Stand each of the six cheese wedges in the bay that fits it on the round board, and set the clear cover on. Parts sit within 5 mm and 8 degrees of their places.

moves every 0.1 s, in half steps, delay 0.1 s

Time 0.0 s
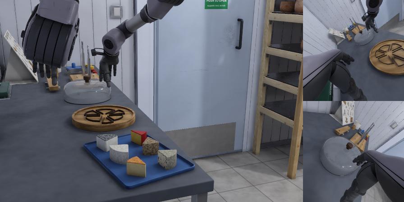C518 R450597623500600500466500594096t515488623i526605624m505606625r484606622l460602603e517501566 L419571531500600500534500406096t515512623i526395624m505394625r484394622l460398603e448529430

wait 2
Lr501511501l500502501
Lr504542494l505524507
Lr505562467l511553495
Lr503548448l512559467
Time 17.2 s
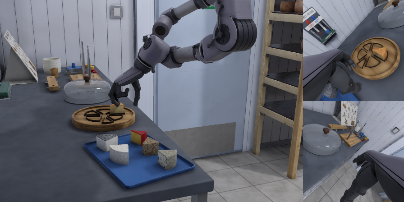C518 R494585644500600500443500582096t515488623i526605624m505606625r484606622l460602603e573489606 L481597540501600501599499517047t515484625i523422626m505422625r489460566l473462560e561529484

L546502379498392500500
L538502400496410500500
L529500427496432500500
L519502450498454498500
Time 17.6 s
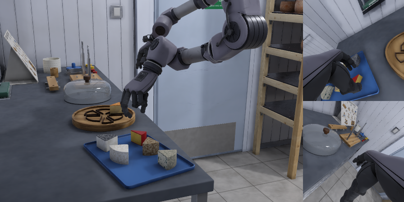C518 R494585645500600500443500582096t515488623i526605624m505606625r484606622l460602603e573489606 L489597517499600501564500577047t515484625i523422626m505422625r489460566l473462560e562527479

L509502475498476498500
hold
L500502498
hold
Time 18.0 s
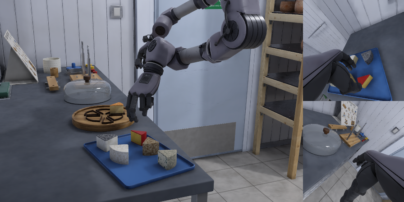C518 R494585645500600500443500582096t515488623i526605624m505606625r484606622l460602603e574489606 L491597512500600500551500586047t515484625i523422626m505422625r489460566l473462560e561527478

L500500498
hold
hold
L500508500
L500520500500498500500
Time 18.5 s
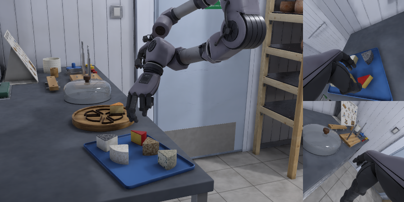C518 R494585644500600500443500582096t515488623i526605624m505606625r484606622l460602603e573489606 L491597512500600500552500586047t515484625i523422626m505422625r489460566l473462560e560527478

L502540500
L502558500
L502564500
L500558500t500498500i500502500m500501500
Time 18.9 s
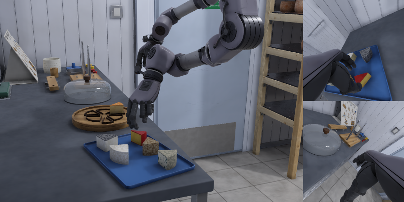C518 R494585644500600500443500582096t515488623i526605624m505606625r484606622l460602603e573489606 L491606512500600500551500586047t515484625i523422626m505422625r489460566l473462560e559528482

L500538500t500496500
L500518500t500491499i500504499m500503499r500500499l500500498
L500506500t500499500i500501500m500502500r500500501l500501500
Lt500502500r500500501
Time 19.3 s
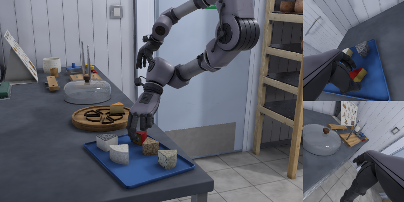C518 R494585644500600500443500582096t515488623i526605624m505606625r484606622l460602603e573489606 L491613512500600500551500586039t515478624i523426625m505424625r489460565l473462559e558529484

Li500499500l500500501
Lt500499500i500502500m500501500
Lt500495500i499506500m500504500
Lm500505500
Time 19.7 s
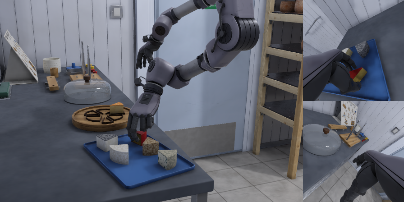C518 R494585644500600500443500582096t515488623i526605624m505606625r484606622l460602603e573489606 L491613512500600500551500586038t515479624i523427626m505426625r489460566l473462560e558529484

Lt500495500i499506500m500505500
Lt500496500i499506500m500505500
Lt500496500i499506500m500505500
Lt500496500i499506500m500505500
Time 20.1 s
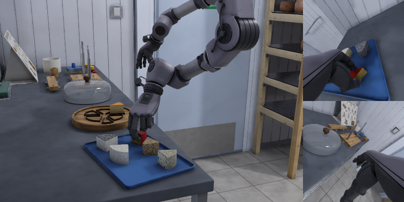C518 R494585644500600500443500582096t515488623i526605624m505606625r484606622l460602603e573489606 L491613512500600500551500586025t515474624i522435626m505433625r489460566l473462560e558529484

Lt500495500i499506500m500505500
Lt500501500i499506500m500499500
Lt500495499i500502499m500502499r500500499l500500499
Lt501490497i500503498m500504498r500500497l500500498
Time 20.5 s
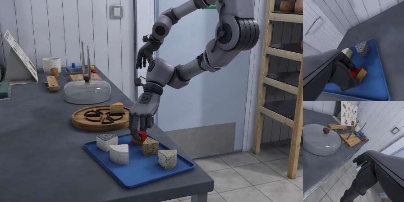C518 R494585644500600500443500582096t515488623i526605624m505606625r484606622l460602603e573489606 L491613512500600500551500586022t515474625i522440626m505434625r489460566l473462559e558529484

Lt501486496i500504498m500506498l500500497
Lt501488497m500505498r500500497
Li499507498m500506498r500500497l500500498
Lr500500497l500500498
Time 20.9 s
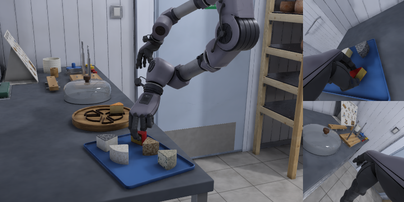C518 R494585644500600500443500582096t515488623i526605624m505606625r484606622l460602603e573489606 L491613512500600500551500586019t515471624i522439625m505435625r489460562l473462556e558529484

Lr500500497l500500498
hold
Lr500499497l500499498
L500490500
L500474500
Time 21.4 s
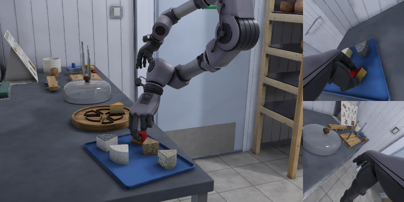C518 R494585644500600500443500582096t515488623i526605624m505606625r484606622l460602603e573489606 L491613512500600500551500586019t515472624i522440625m505435625r488459558l473462554e558529483

L498448502500502500500i500506498r500499499l500499498
L493428509500506500500
L475432531500516500500
L453452555500530500500r500499499l500499499
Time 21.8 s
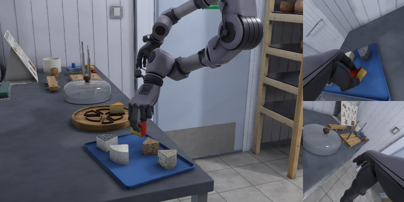C518 R494585644500600500443500582096t515488623i526605624m505606625r484606622l460602603e574489606 L490602513500600500553500585019t515472624i522440625m505435625r488458557l472461552e559528481

L432474583500544500500
L422490599500554500500
L416498605502558500500
L416500605502558500500
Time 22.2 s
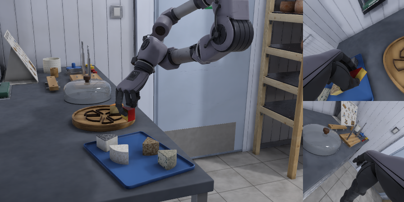C518 R494585645500600500443500582096t515488623i526605624m505606625r484606622l460602603e573489606 L477597530500600500577500563019t515472624i522440625m505435625r488457556l472460551e551531491

L423500594500554500500
L436500581500546500500
L454500559502534500500
L470500539502522500500
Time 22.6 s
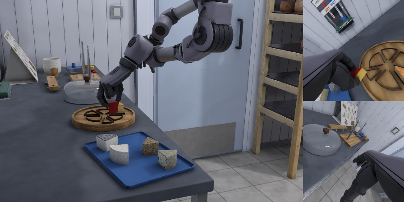C518 R494585644500600500443500582096t515488623i526605624m505606625r484606622l460602603e573489606 L462597549501600499595499532019t515472624i522440625m505435625r488457556l472460551e541532500

L486502518502510500500
L495502507
hold
hold
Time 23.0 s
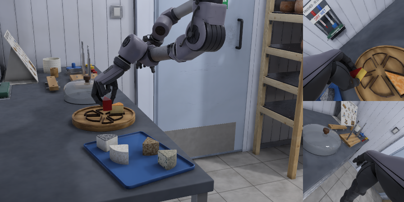C518 R494585644500600500443500582096t515488623i526605624m505606625r484606622l460602603e573489606 L459597552501600500597499526019t515472624i522440625m505435625r488457556l472460551e539532501

L498510502496500498500
L496520504492500497500
L497530506487500495500
L499536506483500494500
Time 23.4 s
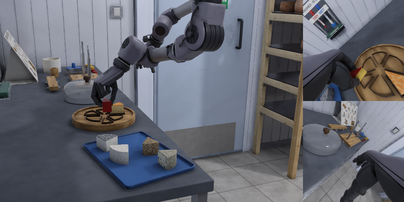C518 R494585645500600500443500582096t515488623i526605624m505606625r484606622l460602603e573489606 L459600553502600497597499526019t515472624i522440625m505435625r488457556l472460551e538532505

L499536506483500494500
L497530506487500495500
L498522504
L498514504498500500500
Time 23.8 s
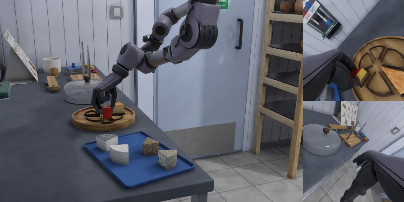C518 R494585645500600500443500582096t515488623i526605624m505606625r484606622l460602603e573489606 L458607554506599487597497526019t515472624i522440625m505435625r488457556l472460551e535532512

L499508506
L497504510
L499502508506500501500
L500502502510500503500
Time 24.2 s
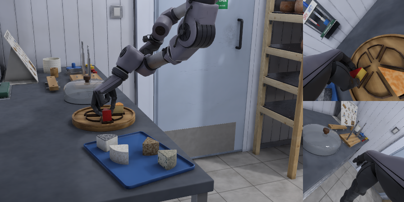C518 R494585644500600500443500582096t515488623i526605624m505606625r484606622l460602603e573489606 L458608555506599487597498526019t515472624i522440625m505435625r488457556l472460551e534531514

L501506492517500504500
L503508490519500506500
L503506490517500506500
L501504494510500503500
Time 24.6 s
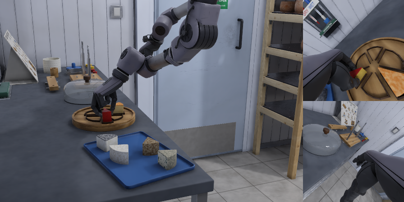C518 R494585644500600500443500582096t515488623i526605624m505606625r484606622l460602603e573489606 L458610554503600498597498526019t515472624i522440625m505435625r488457556l472460551e537532508

hold
hold
hold
Lt501491498i500504499m500504499
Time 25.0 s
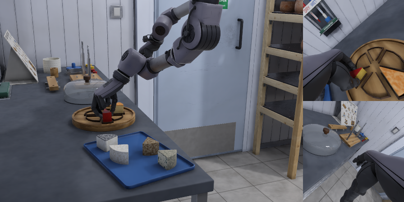C518 R494585645500600500443500582096t515488623i526605624m505606625r484606622l460602603e574489606 L458610554502600501597498526019t515472624i522440625m505435625r488457556l472460551e537532507

Lt500497500i500501500m500501500
Lt500501500i500499500m500499500
hold
Li500499500m500499500
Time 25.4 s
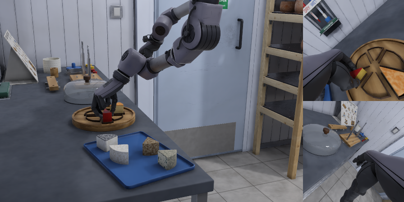C518 R494585645500600500443500582096t515488623i526605624m505606625r484606622l460602603e574489606 L458610554502600501597498526022t515474625i522439625m505434625r488457556l472460551e537532507

Lt500500499i500499500m500499500
Lt500503500i500497500m500497500
Lt500507500i501492500m500493500r500501503l500501502
Lt500505500i501491500m500494500r500502506l500501504
L500500500t500502500m500497500r500502506l500501504
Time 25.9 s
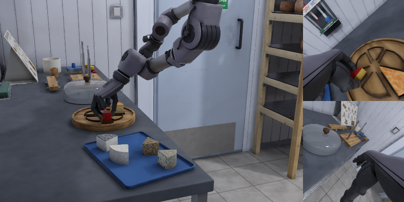C518 R494585644500600500443500582096t515488623i526605624m505606625r484606622l460602603e573489606 L458610554502600501597498526032t515478624i522433625m505429625r488458558l472460552e537532507

L500498500r500501506l500501505
L500488500t500499500i500499500m500501500l500501504
L500474498t500501500i500498500m500499500r500500503l500501504
L503452492500498500500t500505500i501494500m500495500
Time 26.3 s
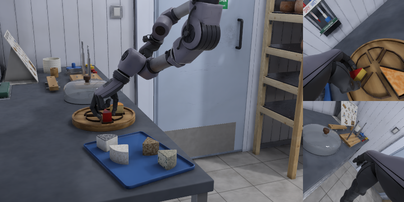C518 R494585644500600500443500582096t515488623i526605624m505606625r484606622l460602603e573489606 L458608554502600501597498526036t515479624i523428625m505428625r489460565l473462558e537532506

L506438481500496500500t500508500i501491500m500492500
L513448454500488500500t500510500i501490500m500490500
L522468423500480500500t500510500i501491500m500490500
L530488398498474500500
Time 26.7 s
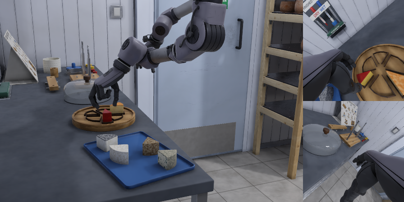C518 R494585645500600500443500582096t515488623i526605624m505606625r484606622l460602603e574489606 L460598550502600501596498529052t515486624i524419625m505420625r489460566l473462560e540532499

L534496384498472500500
L534500384498470500500i500499500
L534500382498470500500
L534500382500470502500
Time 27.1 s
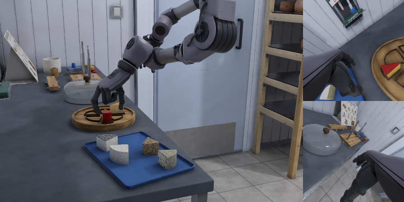C518 R494585644500600500443500582096t515488623i526605624m505606625r484606622l460602603e574489606 L467597524501600501587499550065t515493624i524414625m505413625r489460566l473462560e545528477

L536502382500470500500
L536502382498468500500
L533500388498470500500
L529500394498472500500
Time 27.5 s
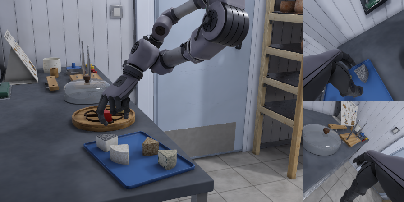C518 R494585645500600500443500582096t515488623i526605624m505606625r484606622l460602603e573489606 L474597500500600501574500568065t515493624i524414625m505413625r489460566l473462560e546519458

L525500413498478500500
L518500438498484500500
L512500461500490500500
L506500481
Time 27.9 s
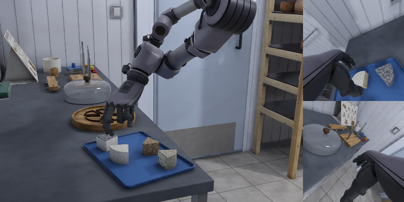C518 R494585644500600500443500582096t515488623i526605624m505606625r484606622l460602603e574489606 L479597483499600500563500578065t515493624i524414625m505413625r489460566l473462560e545512449

L501500494500498498500
hold
L500500500
hold
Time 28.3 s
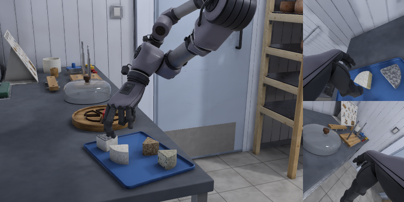C518 R494585645500600500443500582096t515488623i526605624m505606625r484606622l460602603e574489606 L479597482500600500562500579065t515493624i524414625m505413625r489460566l473462560e545511448

hold
L500510500
L500522500
L500542502
L500560502
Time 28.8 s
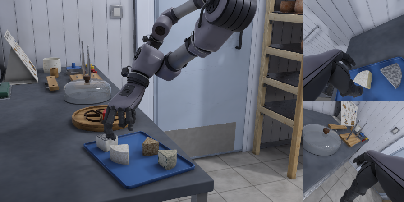C518 R494585644500600500443500582096t515488623i526605624m505606625r484606622l460602603e573489606 L479600482500600500562500579065t515493624i524414625m505413625r489460566l473462560e546513451

L502564500
L502558500t500498500i500501500m500502500
L500536500t500496500
L498516500t500492500i500504500m500504500r500500498l500500498
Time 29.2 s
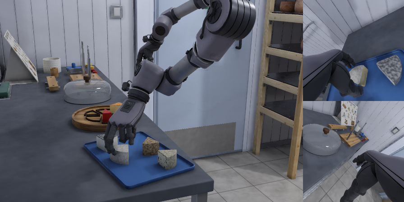C518 R494585644500600500443500582096t515488623i526605624m505606625r484606622l460602603e573489606 L479612482501600500562499579063t515492624i524414625m505414625r489460566l473462560e547519458

L500504498t500498500i500501500m500501500r500500501l500501500
L500502500t500502500r500500501
Ll500500501
Lt500498500i500502500m500502500
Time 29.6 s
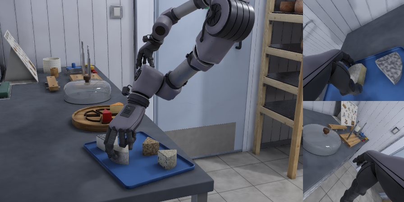C518 R494585644500600500443500582096t515488623i526605624m505606625r484606622l460602603e573489606 L479613482500600500562500579059t515490624i524416625m505416625r489460566l473463559e547519459

Lt500495500i499506500m500505500
Lt500495500i499509500
Lt500496500i500505500m500505500
Lt500501500i500500499m500505500
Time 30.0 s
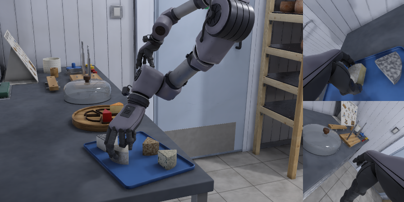C518 R494585644500600500443500582096t515488623i526605624m505606625r484606622l460602603e573489606 L479613482500600500562500579051t515487624i523422626m505420625r489460566l473463560e547519459

Li500499500m500505500
Lt500496500i500503500m500501500r500500499
Lt501489499i500505500m500501499r500500497l500500498
Lt501486498i499507499m500502499
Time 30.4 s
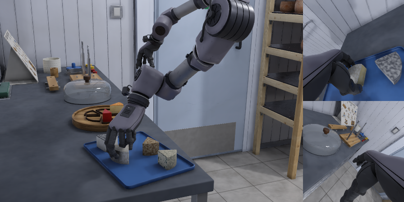C518 R494585645500600500443500582096t515488623i526605624m505606625r484606622l460602603e574489606 L479613482500600500562500579049t515486624i523423625m505422625r489460565l473462559e547519459

Lt501488499m500504499r500500497l500500497
Lt501488499i499508499m500506499r500500497
Lr500500497l500500498
Lr500500497l500500498
